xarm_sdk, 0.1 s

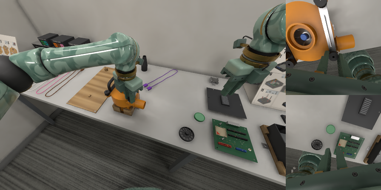R 441 -302 1019, 0 -2 -100, 17 -99 2, 14. L 472 55 947, 0 0 -100, -70 -71 0, 23. Base. Head 0 48. Camera 179 0 1293, 67 0 -74, 0 -100 0
right.set_servo_cartesian([441.0, -302.4, 1019.3, 178.6, 0.0, 9.5])
right.set_gripper_position(108)
left.set_servo_cartesian([472.1, 54.8, 946.7, -179.9, 0.0, -44.7])
left.set_gripper_position(176)
base.move(0.0, 0.0, 0.0)
head.move(0.0, 47.9)

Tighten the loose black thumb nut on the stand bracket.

right.set_servo_cartesian([440.7, -302.3, 1019.3, 178.6, 0.0, 9.5])
left.set_servo_cartesian([471.3, 54.7, 946.2, -180.2, 0.2, -71.0])
left.set_gripper_position(104)
